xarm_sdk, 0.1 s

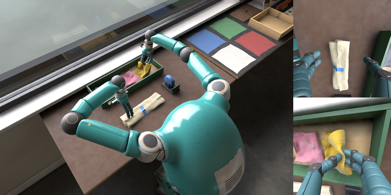R 694 -234 73, 0 20 -98, 0 -98 -20, 0, tips 0 -8 143, 12 9 145, -12 8 145. L 426 141 134, -1 -1 -100, 100 -2 -1, 108, tips 0 63 146, 12 -62 147, -12 -62 147. Base. Camera -185 440 1119, 48 -37 -80, -63 -78 -2
right.set_servo_cartesian([694.0, -234.2, 72.7, -168.2, -0.2, -0.2])
right.set_gripper_position(0)
right.move_thumb(0.0, -7.7, 143.0)
right.move_index(11.5, 9.4, 145.4)
right.move_middle(-11.5, 8.1, 145.3)
left.set_servo_cartesian([426.0, 140.8, 134.0, -179.4, 0.8, 88.6])
left.set_gripper_position(727)
left.move_thumb(0.0, 63.1, 145.7)
left.move_index(11.5, -61.9, 146.7)
left.move_middle(-11.5, -62.0, 146.9)
base.move(0.0, 0.0, 0.0)

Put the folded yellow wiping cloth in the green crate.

right.set_servo_cartesian([693.6, -236.1, 67.6, -171.3, 0.1, -0.2])
right.move_thumb(0.0, 1.5, 138.7)
right.move_index(11.5, 0.0, 141.4)
right.move_middle(-11.5, 1.1, 142.2)
left.set_servo_cartesian([426.1, 140.8, 134.1, -179.4, 0.8, 88.6])
left.set_gripper_position(725)
left.move_thumb(0.0, 63.0, 145.7)
left.move_index(11.5, -62.0, 146.8)
left.move_middle(-11.5, -61.9, 147.0)
base.move(-0.1, 0.1, 0.0)
